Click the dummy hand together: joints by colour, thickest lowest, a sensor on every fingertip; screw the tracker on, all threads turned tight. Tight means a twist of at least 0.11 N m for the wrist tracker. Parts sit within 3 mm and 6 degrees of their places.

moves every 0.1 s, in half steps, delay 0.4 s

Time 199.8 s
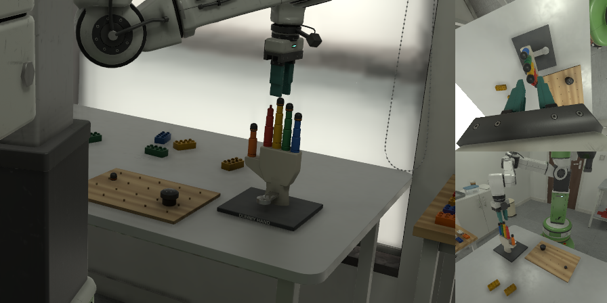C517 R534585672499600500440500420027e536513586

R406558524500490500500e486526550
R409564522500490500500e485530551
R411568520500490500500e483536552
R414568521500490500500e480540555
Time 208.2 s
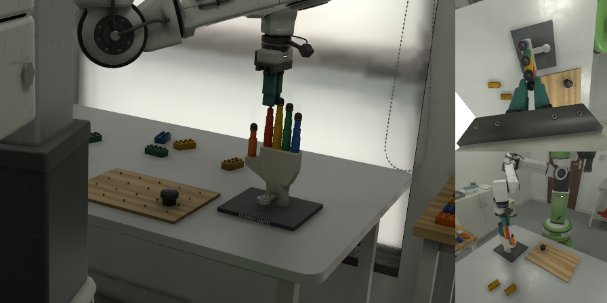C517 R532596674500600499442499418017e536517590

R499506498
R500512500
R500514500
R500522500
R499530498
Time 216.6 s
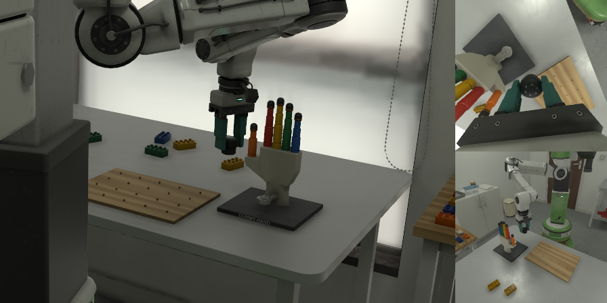C517 R512614655500600501420500441042e540521578

R529580497500506500500
R510594500500506500500
R500592500e505556516
R500578500502504499500
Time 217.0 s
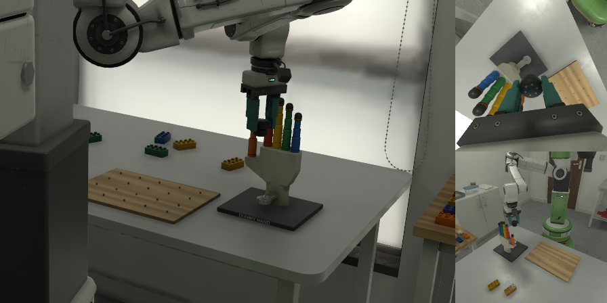C517 R528607653500600500417500444042e541519573

R500556500
R500540500
R498520501500502500500
hold
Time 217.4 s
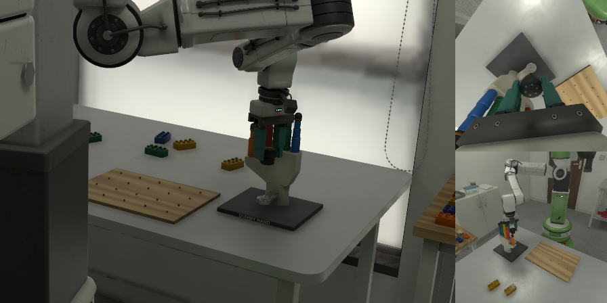C517 R530626653500600500415500447042e542531576

R499500498
hold
hold
hold
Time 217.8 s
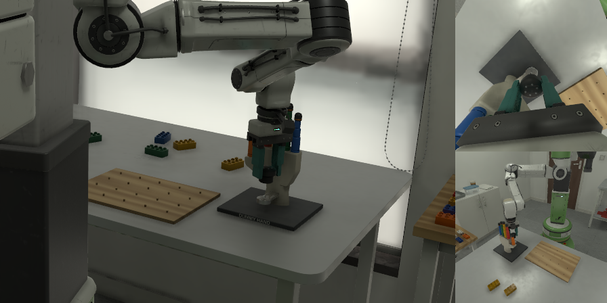C517 R530633653500600501414500449042e543535577

R500514500
R499528498499498498500
R499532498499488498500
R500526500500476500500
R500520500500468500500e501508507
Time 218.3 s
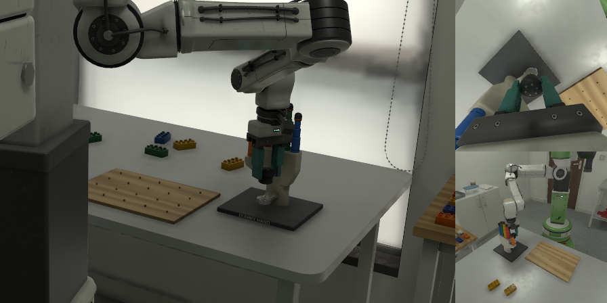C517 R530634653500600500414500449042e543536577

R500514500500464500500e499500508
R501508502500464500500e499498508
R500508500500468500500e499500506
R500506500
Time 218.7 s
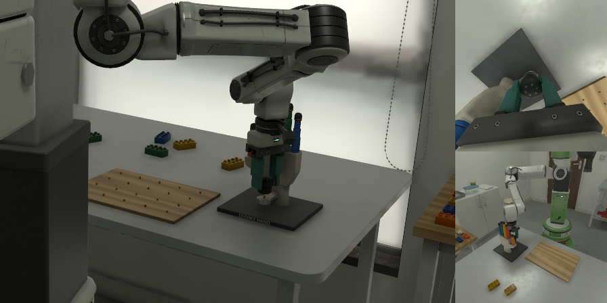C517 R530640653500600500422500437042e542540578

R500504500
R500504500500502500500
hold
hold
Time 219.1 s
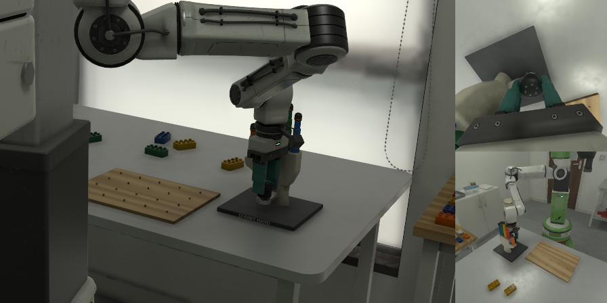C517 R530642653500600500437500422042e542540579

R500504500500550500500
R499504498500598500500e501518492
R499504498500620500500
R499504498500622500500e502520493
R500504500500622500500
R500504500500622500500e501522489
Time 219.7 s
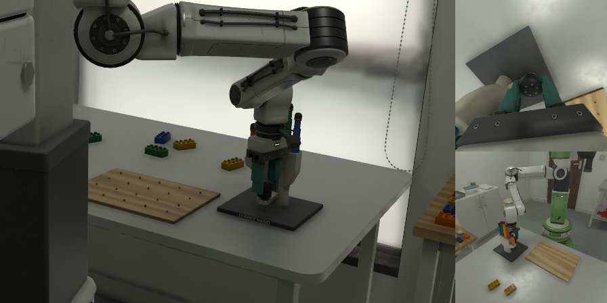C517 R530642653500600500415500447042e542541578

R500502500500624500500
R500502500500624500500e500524490
R500502500500622500500
R500502500500622500500e500524490
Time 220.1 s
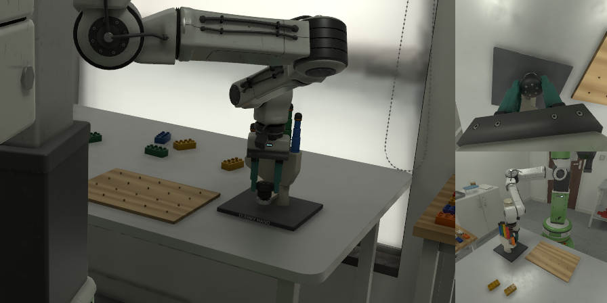C517 R530642653500600500405500530042e542546577

R500502500500622500500
R500502500500622500500e498528488
R500502500500622500500
R500502500500616500500e497528490
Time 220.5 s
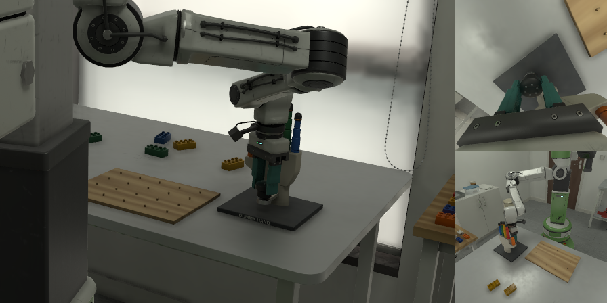C517 R530642653500600500462500593042e542551574

R500502500500574500500
R500502500500530500500
hold
hold
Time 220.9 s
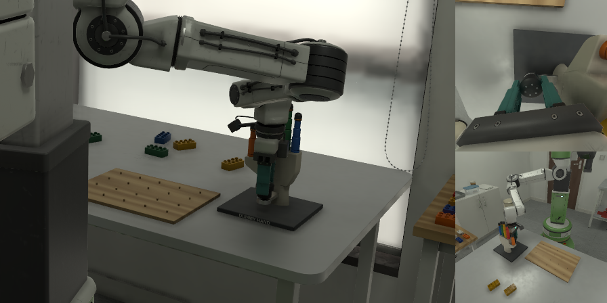C517 R530642653500600500545500589042e542556572

R500500500500496500510
R500500500500486500507
R500500500500446500500
R500500500500404500500e502478509
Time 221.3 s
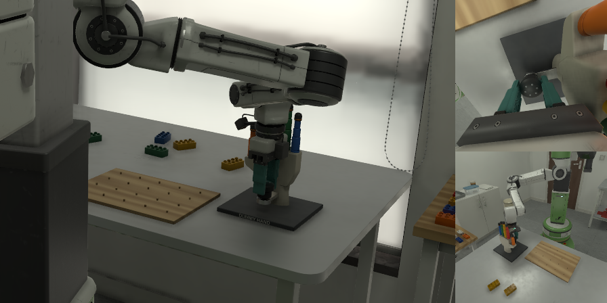C517 R530642653499600500556500583042e542557572

R500500500500384500500e503468513
R502498499500380500500
R500498500500380500500e502472512
R499498498500380500500
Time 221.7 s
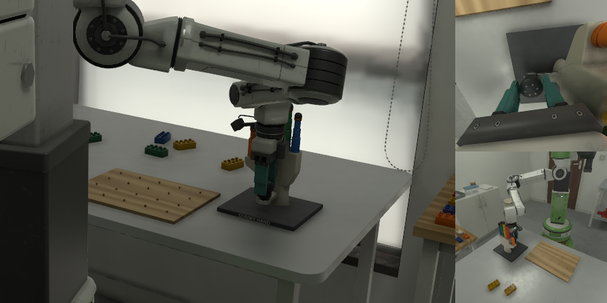C517 R530642653500600500522500597049e542555573

R500500500500380500500e500476513
R500500500500378500500
R500498500500378500500e500472513
R499500498500380500500
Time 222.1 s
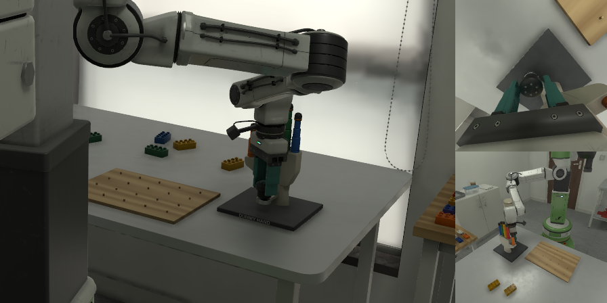C517 R530642653500600500440500580049e542549575

R500500500500380500500
R500498500500380500500e498480510
R502498499500378500500
R501498502500378500500e499476511
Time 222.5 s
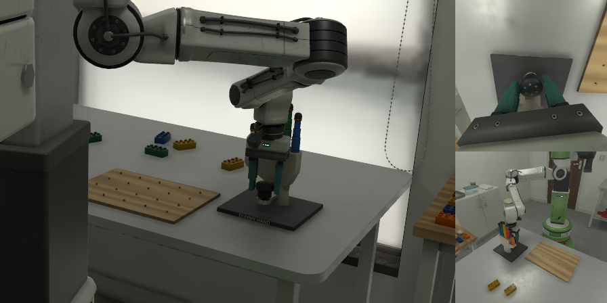C517 R530642653500600500400500506049e542544577

R500502500500380500500
R498498501500380500500e498484510
R500496500500380500500
R500500500500388500491e498484507
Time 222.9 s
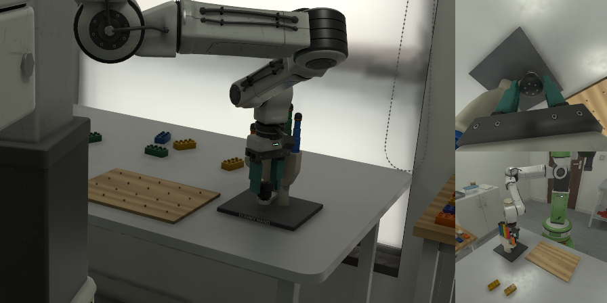C517 R530642653500600500432500427049e542540579

R500502497500432500500
R500498500500486500500
R498498501500548500500
R500500500500594500500e502508493
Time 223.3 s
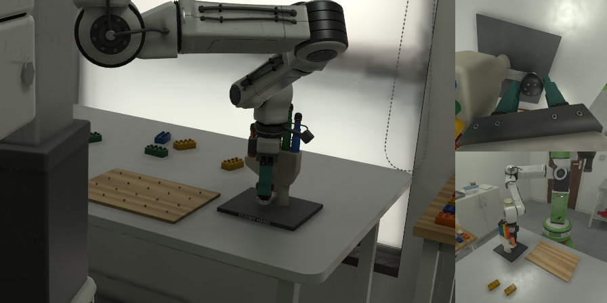C517 R530642653500600500510500400049e542537581

R500500500500618500500
R500500500500622500496
R500500500500620500500e502516493
R500500500500620500500
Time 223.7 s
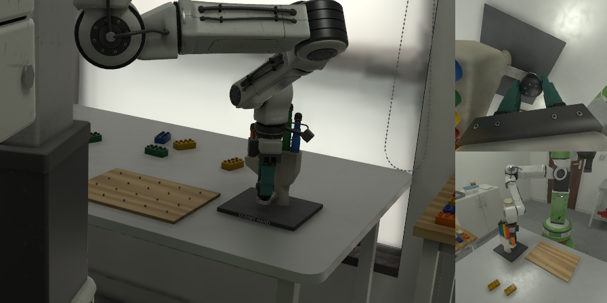C517 R530642653500600500486500401043e542538580

R500500500500620500500
R500500500500622500500e501518492
R500500500500622500500
R500500500500620500500e501518492
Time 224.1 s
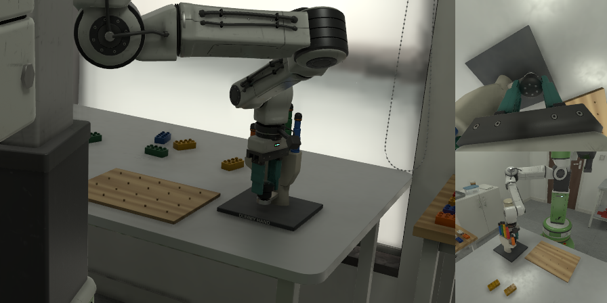C517 R530642653500600500415500447043e542542579

R500500500500620500500
R500500500500622500500e500524490
R500500500500622500500
R500500500500620500500e500520490
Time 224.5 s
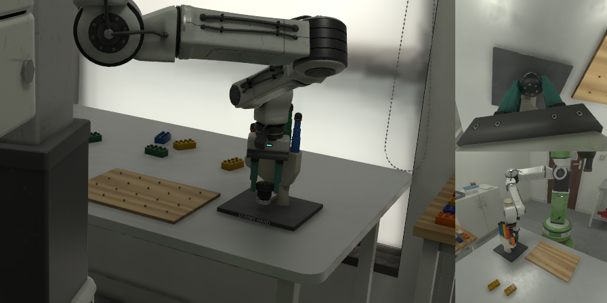C517 R530642653500600500405500531043e542546577

R500500500500620500500
R500500500500620500500e498526491
R500500500500622500500
R500500500500614500500e497528490
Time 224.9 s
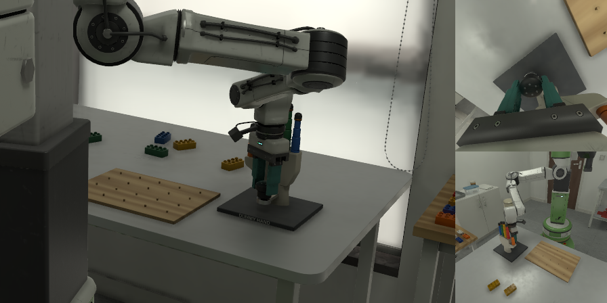C517 R530642653500600500463500593043e542551574

R500500500500572500500
R500500500500528500500
hold
hold
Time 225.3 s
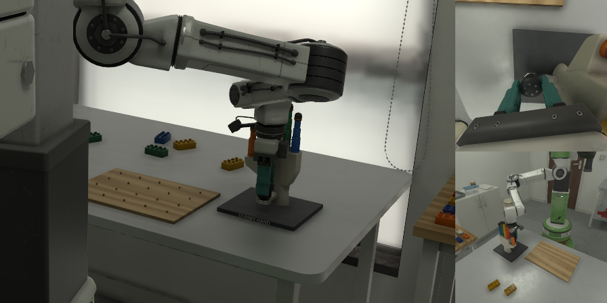C517 R530642653500600500546500589043e542557572

R500500500500496500510
R500500500500484500506
R500500500500446500500e502484509
R500500500500406500500
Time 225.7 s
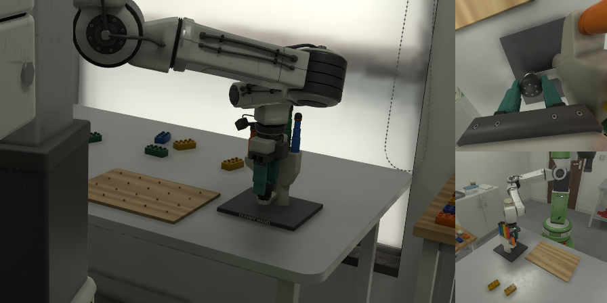C517 R530642653500600500556500583043e542558572

R500498500500384500500e503468513
R499500498500380500500
R500500500500378500500e502470512
R497500500500378500500
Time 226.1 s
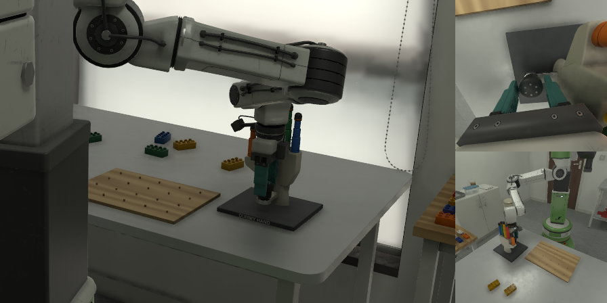C517 R530642653500600500523500597053e542555573

R500498500500380500500e500476513
R500500500500380500500
R503498500500380500500e500472513
R500498500500378500500
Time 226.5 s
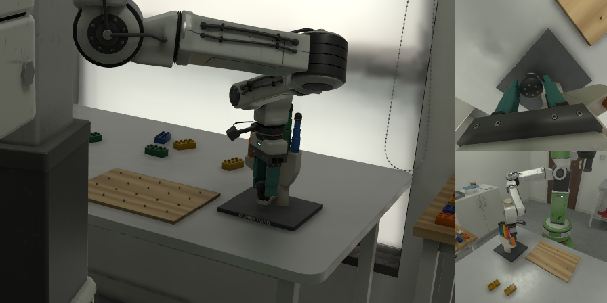C517 R530642653500600500440500580049e542549575

R499498498500378500500
R499498498500380500500e498480514
R500500500499380498500
R501498502500380500500e498480514
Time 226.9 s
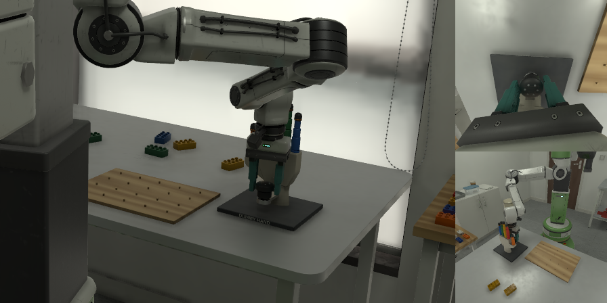C517 R530642653500600500400500506049e542544577

R500500500500380500500
R500500500500378500500e498482510
R499500498500378500500
R500498500500388500492
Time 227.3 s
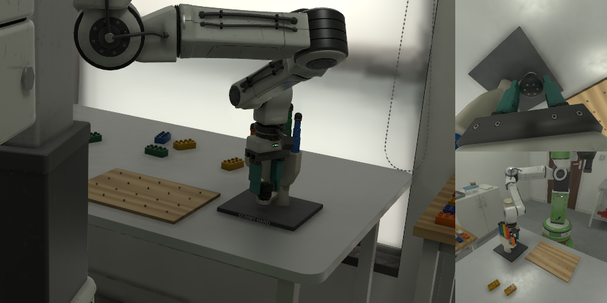C517 R530642653500600500431500427049e542540579

R500500500500432500500e498490507
R500500500500486500500
R500498500500548500500
R500500500500596500500
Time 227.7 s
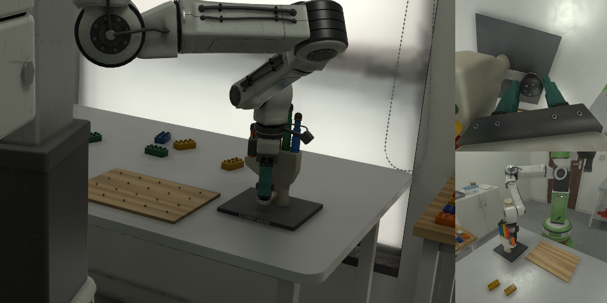C517 R530642653500600500510500400049e542538581

R500500500500616500495e504512489
R500500500500620500500
R500500500500622500500e502514496
R500500500500622500500
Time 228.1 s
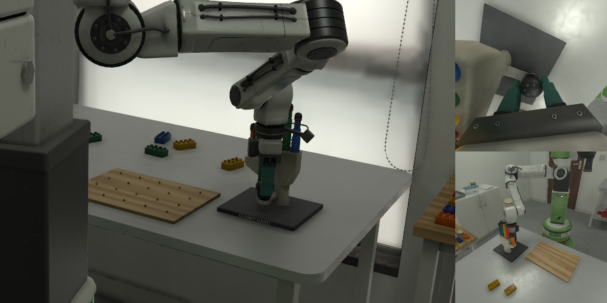C517 R530642653500600500486500401043e542538581

R500500500500620500500
R500500500500620500500e501518492
R500500500500622500500
R500500500500622500500e501520492
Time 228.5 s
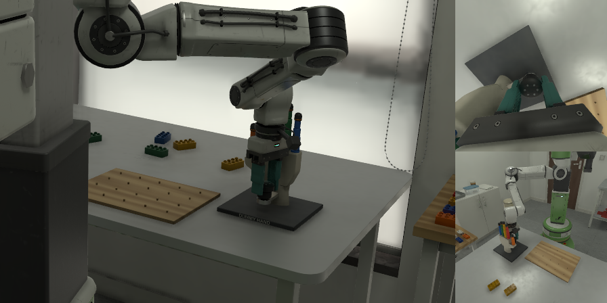C517 R530642653500600500415500447043e542541579

R500500500500620500500
R500500500500620500500e501520489
R500500500500620500500
R500500500500622500500
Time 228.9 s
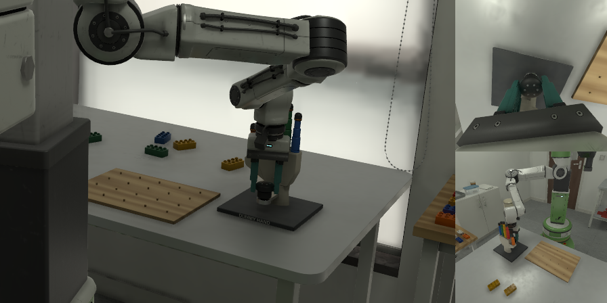C517 R530643653500600500405500531043e542546577

R500500500500622500500e498524491
R500500500500620500500
R500500500500620500500e497528490
R500500500500614500500
